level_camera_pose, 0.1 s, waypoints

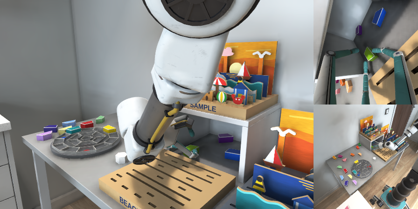R 100 302 688, 52 52 68, -36 85 -38, 48, tips 0 -31 199, 26 15 199, -26 15 199. Base. Camera 346, 0 24 97, 100 2 0
R525576422552552568464585462048t500500500i500500500m500500500 B500500500

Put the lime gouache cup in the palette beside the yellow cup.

R527579425546563562461577450052t500499501i502501501m498502501 B500501500
